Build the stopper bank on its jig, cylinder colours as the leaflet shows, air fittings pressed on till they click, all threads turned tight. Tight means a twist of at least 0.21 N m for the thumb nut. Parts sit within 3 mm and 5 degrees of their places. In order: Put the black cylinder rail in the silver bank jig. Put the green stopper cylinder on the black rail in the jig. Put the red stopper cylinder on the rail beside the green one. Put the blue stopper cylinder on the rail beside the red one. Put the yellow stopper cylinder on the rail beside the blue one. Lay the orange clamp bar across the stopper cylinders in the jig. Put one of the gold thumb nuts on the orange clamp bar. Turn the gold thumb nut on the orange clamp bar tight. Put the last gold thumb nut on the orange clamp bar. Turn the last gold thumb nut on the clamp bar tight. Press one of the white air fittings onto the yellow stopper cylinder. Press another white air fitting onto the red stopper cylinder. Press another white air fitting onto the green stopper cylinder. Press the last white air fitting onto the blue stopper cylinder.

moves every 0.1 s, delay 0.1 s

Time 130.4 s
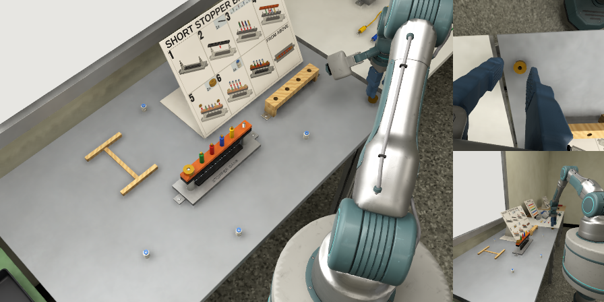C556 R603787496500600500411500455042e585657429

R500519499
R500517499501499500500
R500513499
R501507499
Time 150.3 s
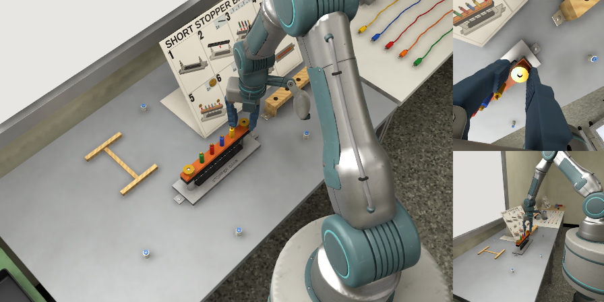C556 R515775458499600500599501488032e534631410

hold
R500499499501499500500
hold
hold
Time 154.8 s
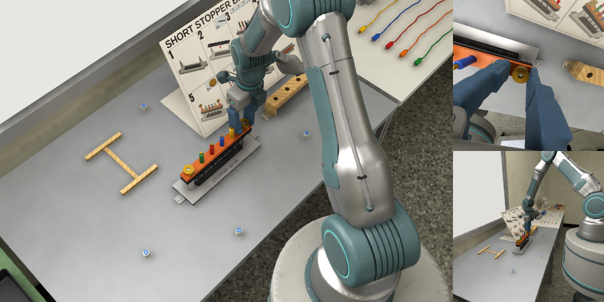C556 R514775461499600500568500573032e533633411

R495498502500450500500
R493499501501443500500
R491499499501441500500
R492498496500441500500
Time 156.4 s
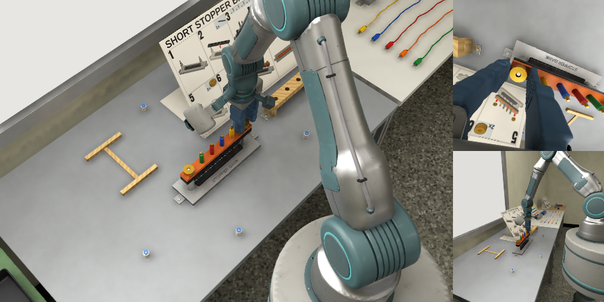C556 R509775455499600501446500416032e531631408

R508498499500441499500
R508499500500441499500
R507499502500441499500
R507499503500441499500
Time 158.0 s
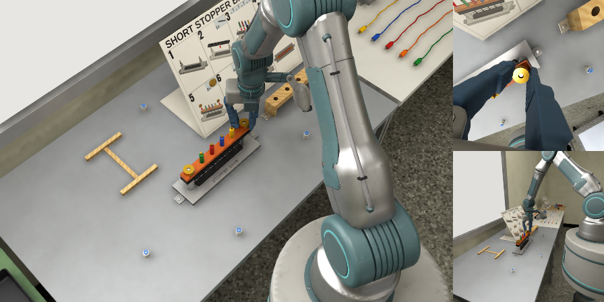C556 R515775459500600500600500496025e534632410

R497499493500550501500
R496499493500556501500
R495499494500558501500
R494499495500559501500
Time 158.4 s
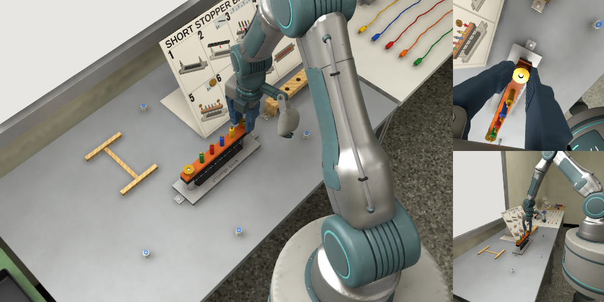C556 R514775457500600500575500433025e533631409

R493499496500559501500
R493499497500559502500
R493499498500559502500
R493499500501559501500
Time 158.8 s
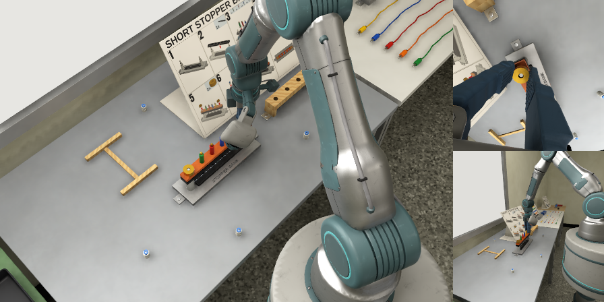C556 R511775456500600500496500400025e531631409

R493499501501559501500
R494499502501559501500
R495499503501559501500
R496499504501559501500
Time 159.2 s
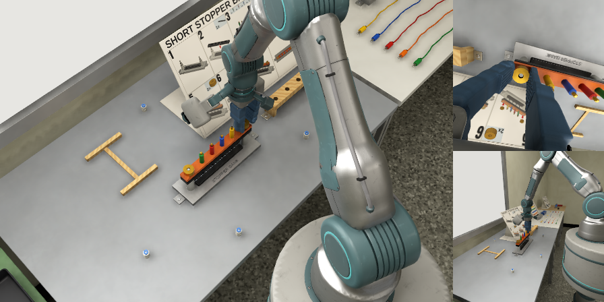C556 R509775457500600500421500439025e530632409

R498499505501559500500
R499499505501559500500
R500499505501559500500
R502499504501559500500
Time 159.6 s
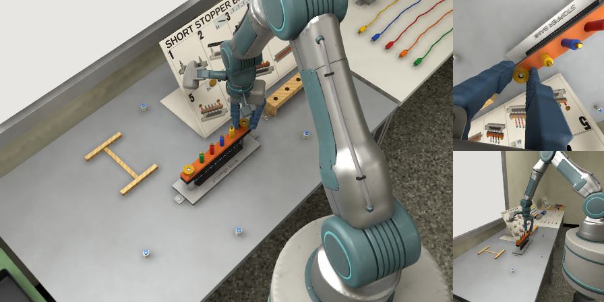C556 R508775460500600499402500522025e530633410

R503499504501559500500
R504499503500559500500
R505499501500560500500
R505499500500560500500
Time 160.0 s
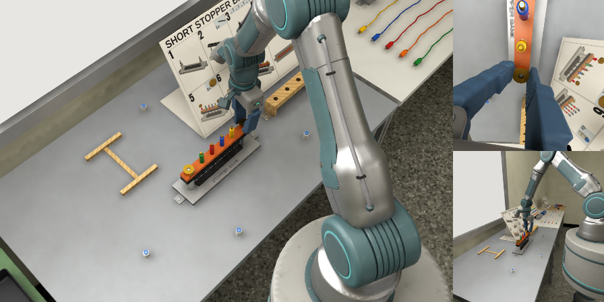C556 R510775462499600500455500589025e531634411

R506499499500559499500
R505499498500554499500
R504499497500547500500
R503499497500536500500
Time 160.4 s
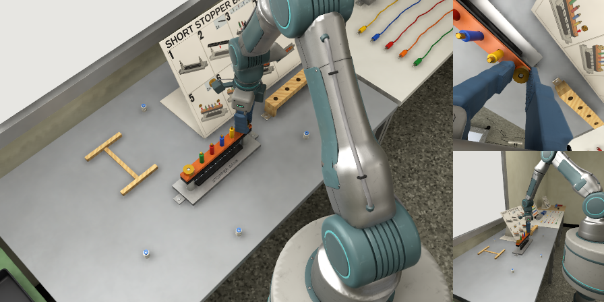C556 R513775462499600500538500593025e533633411

R501499497499524500500
R500499498499513500500
R500499498500505500500
R500499499500501500500
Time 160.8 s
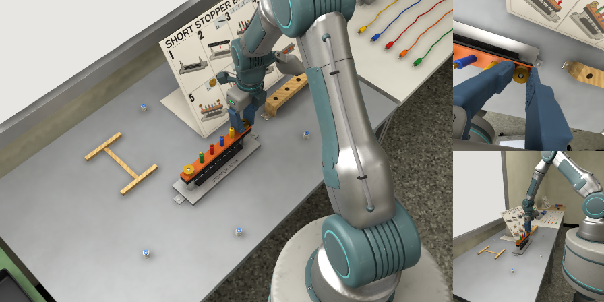C556 R514775461499600500570500571025e533633411

hold
hold
R499499499500500500510
R499499499500500500507
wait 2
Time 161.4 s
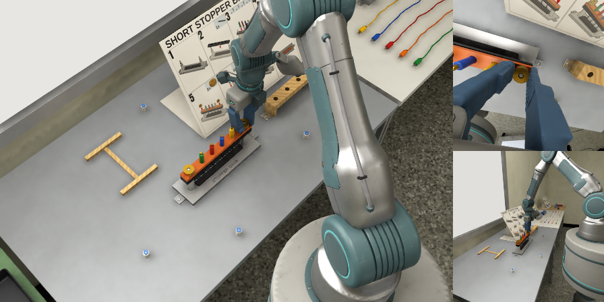C556 R514775461499600500571500571028e533633411

R499498499500492500500
R499497501500478500500
R497497502500463500500
R495498502500450500500
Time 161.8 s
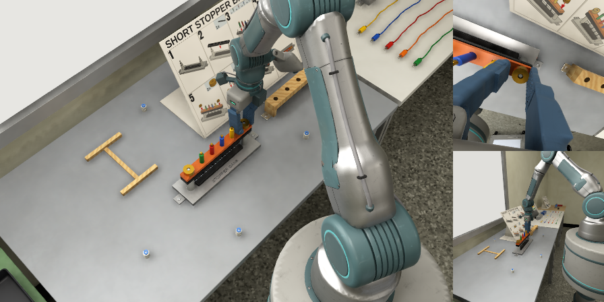C556 R513775462500600500560500580032e533633411

R493499501500443500500
R492499499501441500500
R492499497501441500500
R493498495500441500500
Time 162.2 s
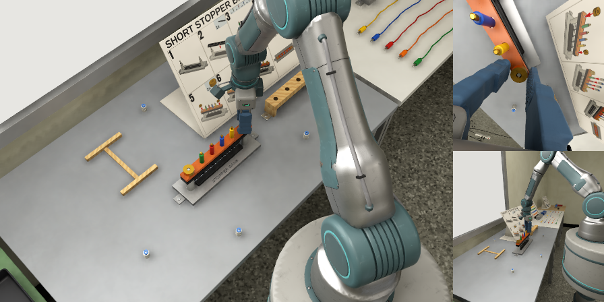C556 R511775463500600500484500599032e532634411

R494498494500441501500
R495499493500441501500
R496499491500441500500
R497498491500441500500
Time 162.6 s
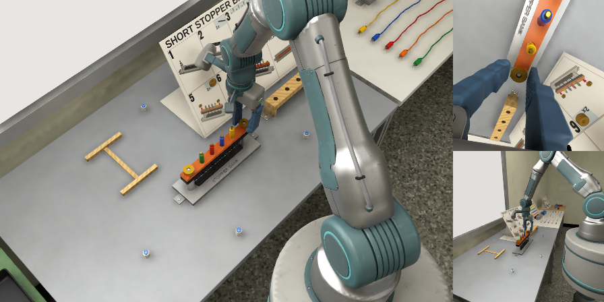C556 R508775461500600500414500551032e530634410

R499498491500441500500
R502499491500442500500
R504499492500442500500
R505499492499441500500
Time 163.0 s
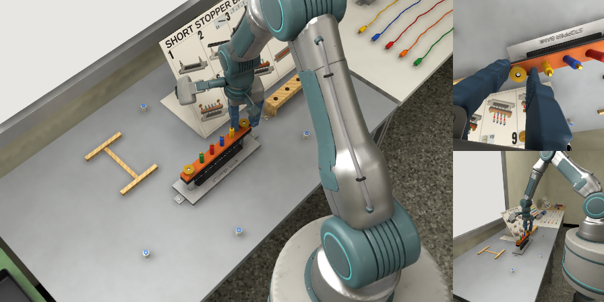C556 R507775457500600501406500466032e530632409

R506499493499441500500
R507499495500441500500
R508498497500441500500
R508498498500441500500
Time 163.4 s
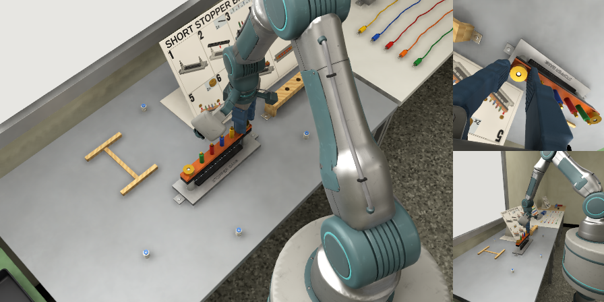C556 R510775455499600500466500406032e531631408

R508499500500441499500
R508499502501441499500
R507499504500441500500
R506498505500441500500
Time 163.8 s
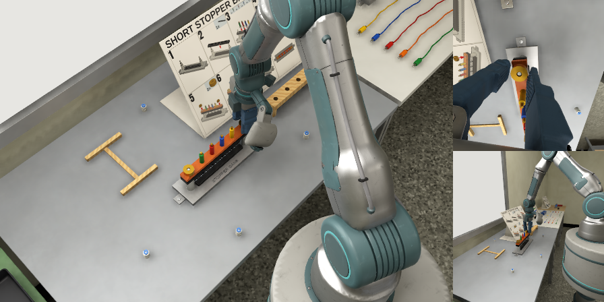C556 R513775455499600500551501414032e533631408

R504499505501446499500
R502500504501454499500
R500500503500465500500
R499500502500476500500
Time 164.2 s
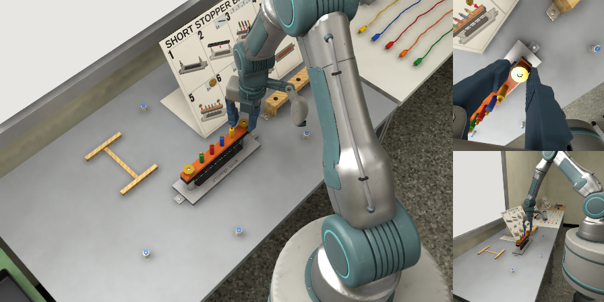C556 R515775458499600500597501476032e534631410

R499499501501487500483
R500499499501495500500
hold
hold
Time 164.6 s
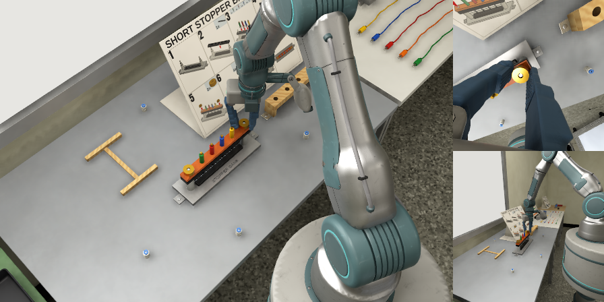C556 R515776459499600500600501500026e534632410

R500499497500508500500
R499499496500522500500
R498499494500537500500
R497499493500549500500
